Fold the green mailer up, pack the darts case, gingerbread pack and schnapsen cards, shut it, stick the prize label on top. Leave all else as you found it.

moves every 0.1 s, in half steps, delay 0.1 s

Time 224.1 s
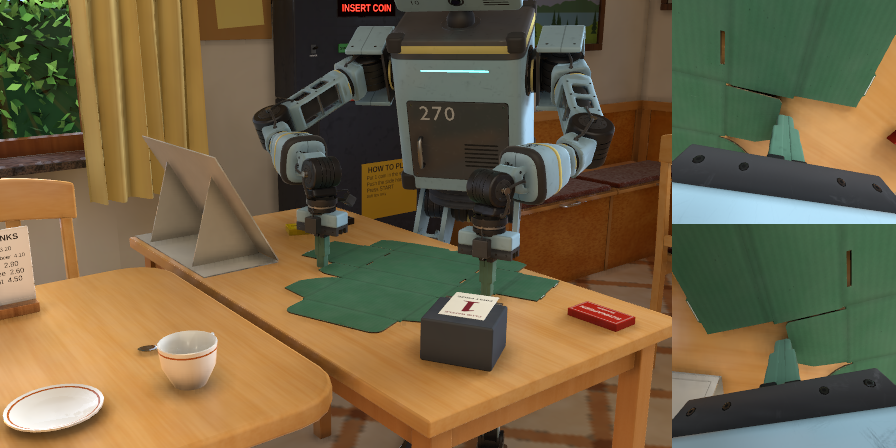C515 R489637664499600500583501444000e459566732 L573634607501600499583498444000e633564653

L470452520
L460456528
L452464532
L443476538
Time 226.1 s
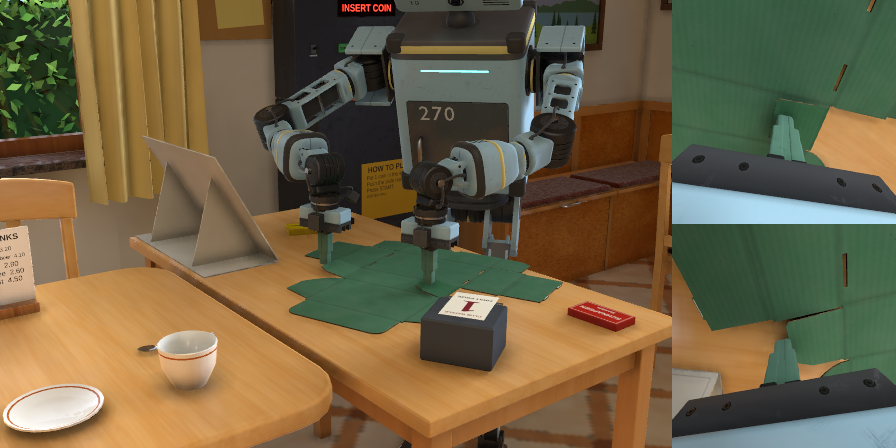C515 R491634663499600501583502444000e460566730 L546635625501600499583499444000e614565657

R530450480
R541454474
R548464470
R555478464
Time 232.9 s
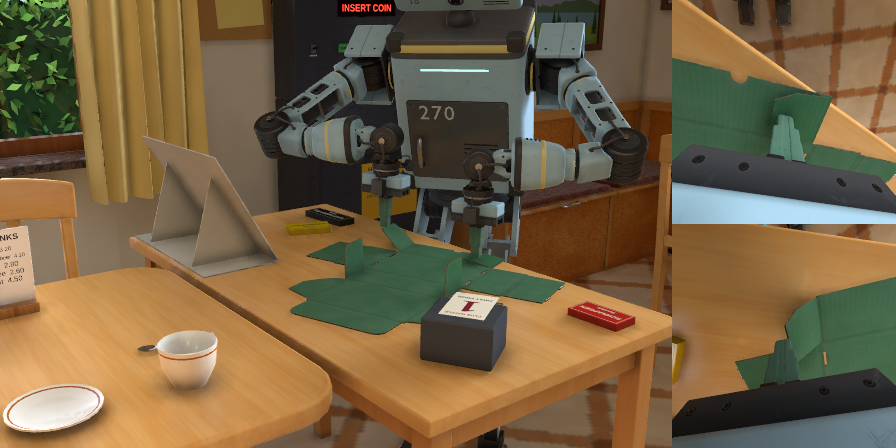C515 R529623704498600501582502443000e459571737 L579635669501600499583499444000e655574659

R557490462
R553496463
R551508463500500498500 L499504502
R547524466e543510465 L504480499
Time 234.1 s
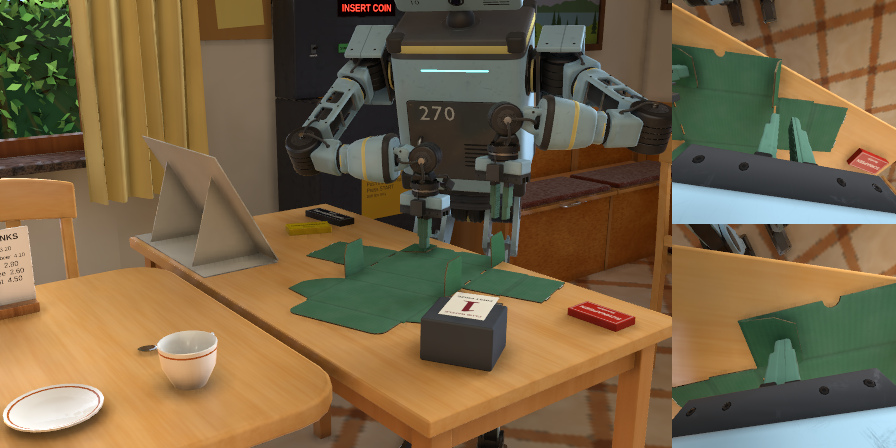C515 R550632691500600500583500444000e479579721 L589606651500600496567497426029e665556654

R482416519498500500540e475464492 L475490471485576497540
R475426535490500509500e474466496 L471494480485578497534
R472448546481500515500e474464496 L471492480485578496500
R476472545477500516500e480464493 L470492478485578497500
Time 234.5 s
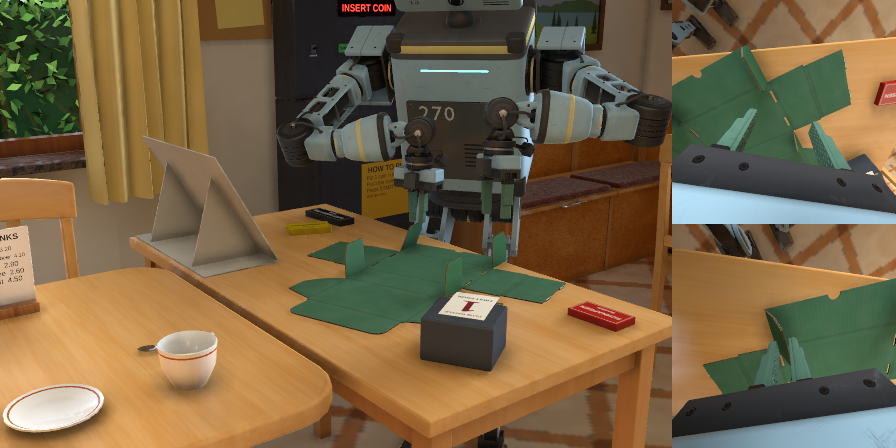C515 R545617697495600492583500444029e474572719 L583604645497599486516486402078e662553652

R480490536480500513500e487468489 L468492479485576497500
R488498519490500509500e496482491 L469494481485574497500
Re501494496 L471494482487570497500
L478494485489556498500
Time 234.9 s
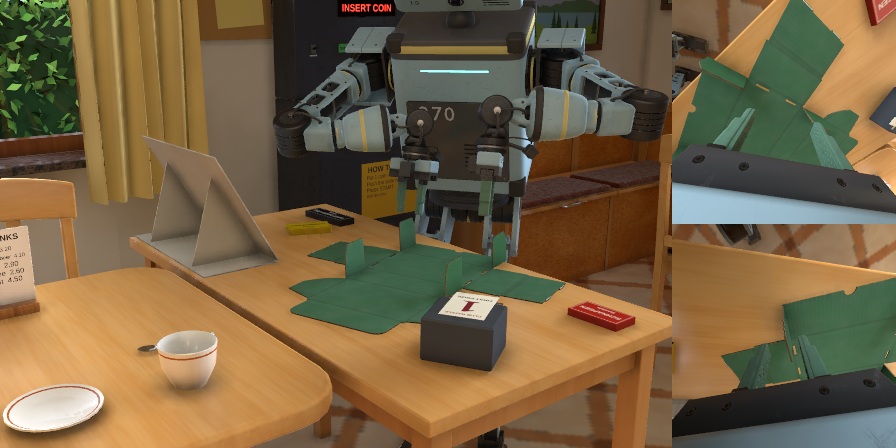C515 R542616702489598483582500443040e472567718 L576602641489597480461477411078e659550650

L486496491492540500500
L493498496496520499500
L498500499
L500502500500500500500
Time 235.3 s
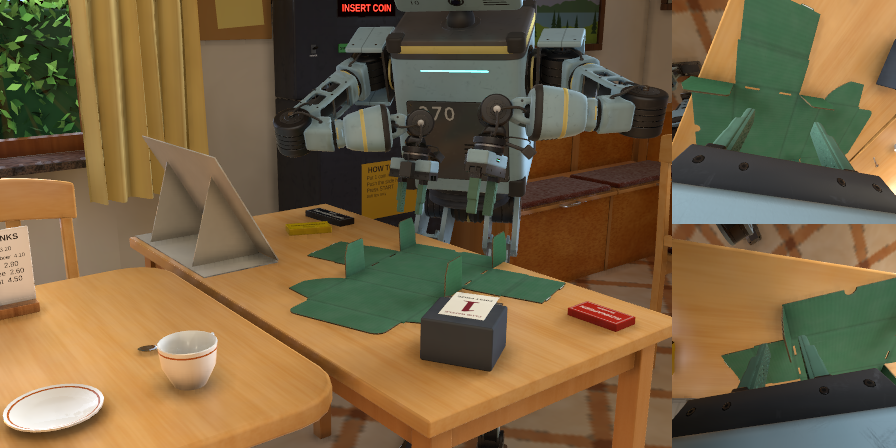C515 R542616702489598483582500443040e472567718 L574602639486597478445474420078e659549650

hold
hold
R500500502
R500512498493500504500e507498494
R499530494482500512500e518494481 L501500498
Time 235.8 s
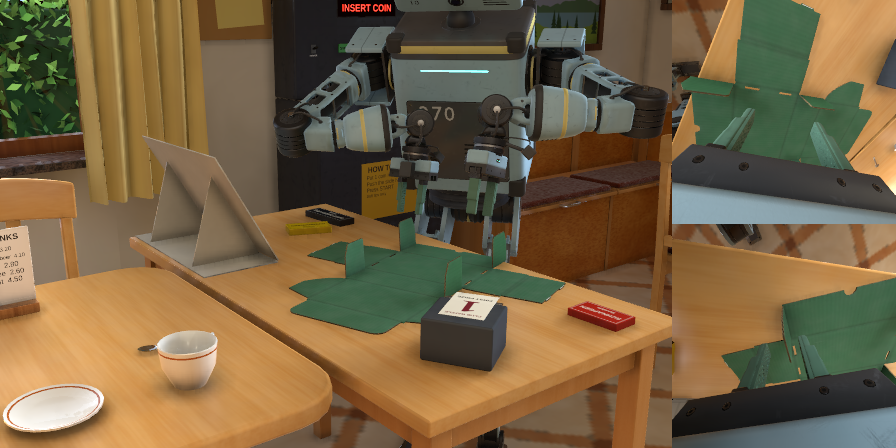C515 R542616702489598483582500443040e472567718 L574602639485597478446474420078e659549650

R500544490476500518500e531500476 L501500496500502500500
R499550488470502522500e540516480 L502500493
R499548488470502522500
R500540490475500516500 L501502496
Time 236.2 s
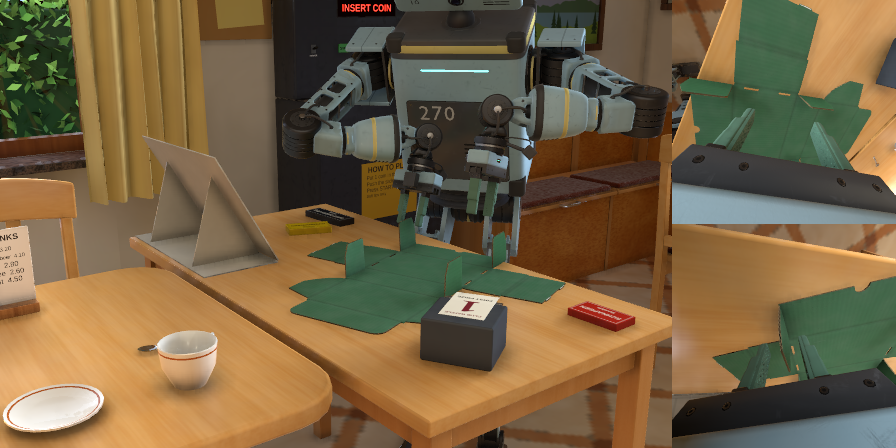C515 R542624700477592467582500443040e478568714 L574602638485596478445474421078e660549650

R499528494482500511460 L501500496
hold
R500502500499500502500
hold
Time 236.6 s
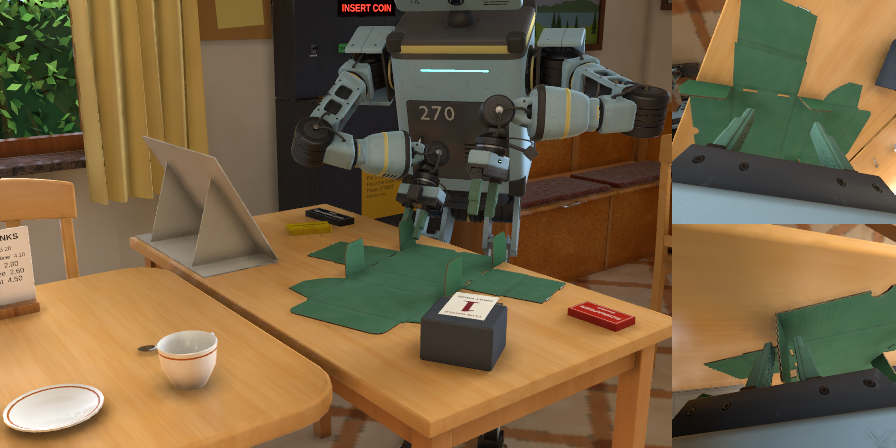C515 R542631699469584455582500443020e484572713 L575602638485597478445474421078e660549650

hold
hold
R500498498505500497500
R497494497516500488500
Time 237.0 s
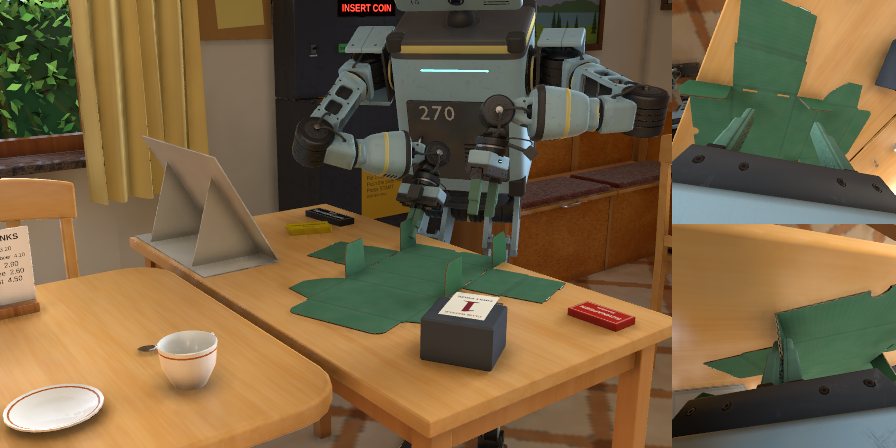C515 R542630699469584455582500443002e484572713 L575602638485597478445474421078e660549650

R495492495524500482500
R494490493528500481500e458472512
R492490492532500480500e458470512
R491488490533500476500e456474521
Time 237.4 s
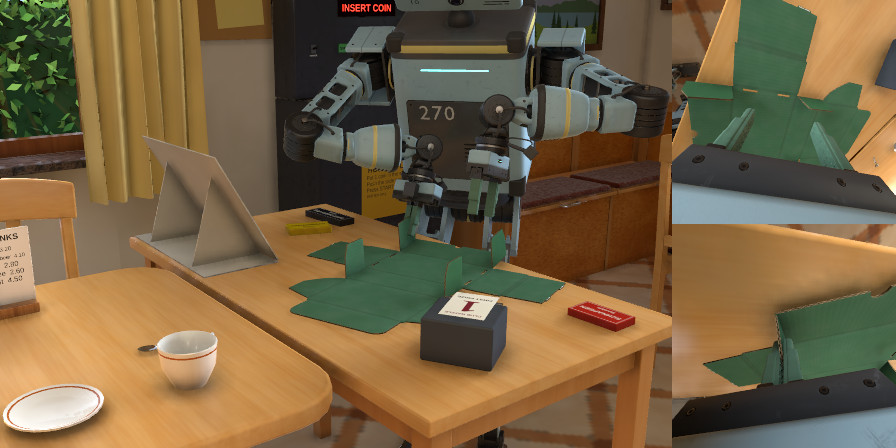C515 R541628697480594471582500443002e475567716 L575602638485597478445474421078e660549650

R491488488537502473500e459476524
R490490486539502472500
R490490486539500472500
R488492486540500472500
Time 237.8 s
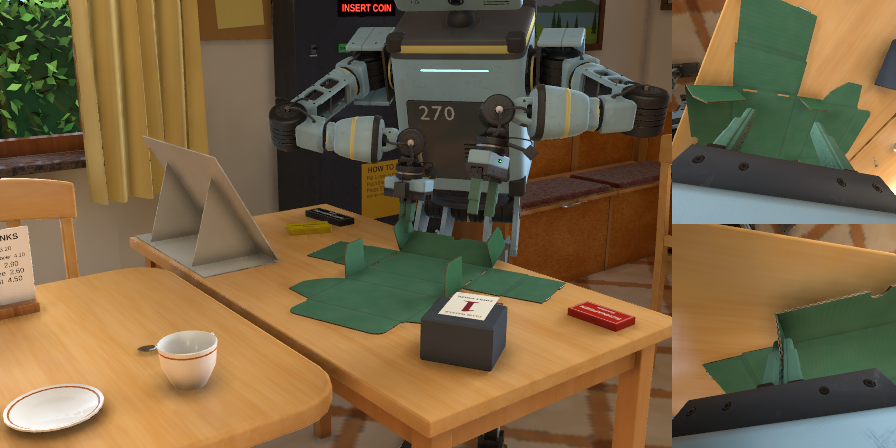C515 R539626695496600494582500443002e468563719 L575602638485596478445474421078e660549650

R488494484542500471500
R488494484542500471500
R490496484540502472500
R490498484539502472500
